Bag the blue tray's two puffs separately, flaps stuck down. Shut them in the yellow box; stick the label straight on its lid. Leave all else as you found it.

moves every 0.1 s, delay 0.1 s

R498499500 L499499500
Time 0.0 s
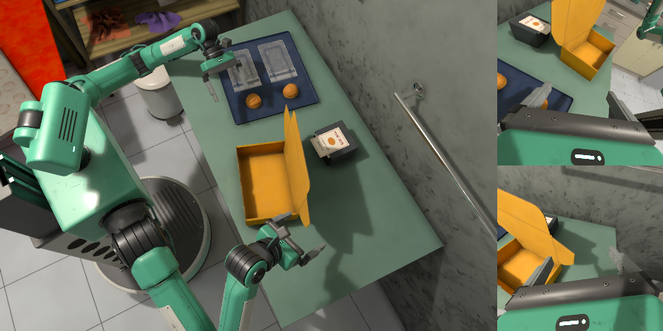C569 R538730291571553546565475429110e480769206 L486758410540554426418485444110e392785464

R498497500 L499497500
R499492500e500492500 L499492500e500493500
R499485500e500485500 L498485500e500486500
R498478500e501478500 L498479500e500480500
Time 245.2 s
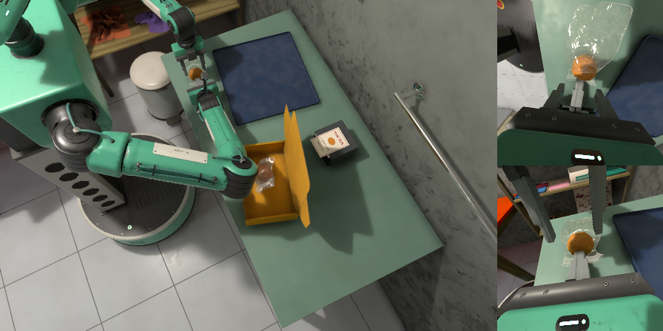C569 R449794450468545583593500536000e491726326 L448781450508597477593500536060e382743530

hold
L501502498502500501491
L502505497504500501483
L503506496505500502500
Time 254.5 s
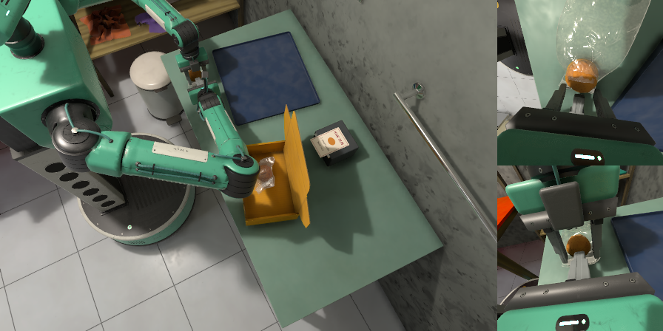C569 R450790448467545583593500537000e492721325 L449793448508597479593501537051e382747528

L500498495494500498500
hold
L500500499499500499500
L499502500
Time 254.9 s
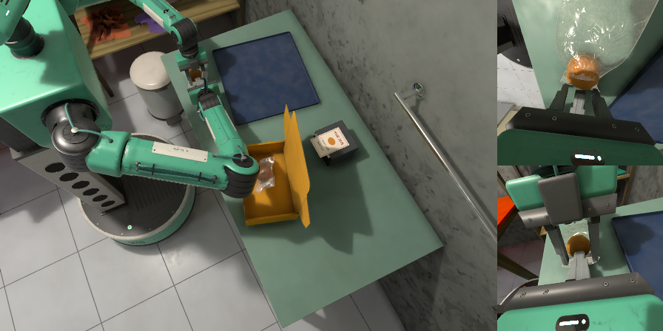C569 R450790448467545583593500537000e492721325 L450793446510595471593501536046e379748528

L499504500499500499500
L499505500
L499506500498500500500
L499506499498500500500
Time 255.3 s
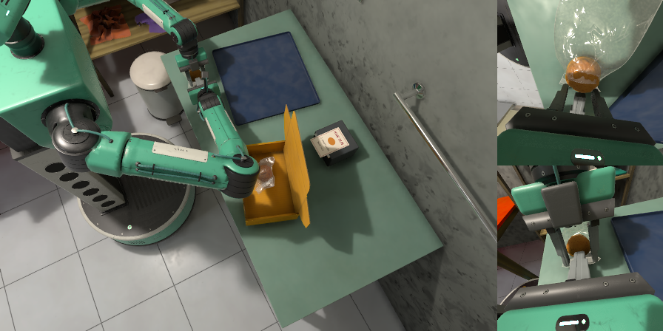C569 R450790448467545583593500537000e492721325 L450794446511595470593500536046e378749528

L499505499499500499500
hold
hold
hold
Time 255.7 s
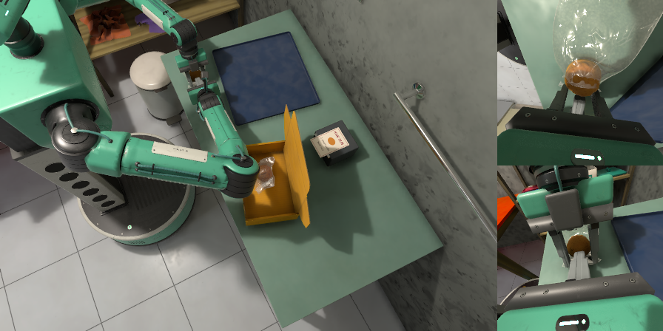C569 R450790448467545583593500537000e492721325 L450795446512594468593500536046e376750529

hold
hold
R498499501 L499503499498500500500
R498499503 L499503499497500499500
R497499505 L499503500495500498500
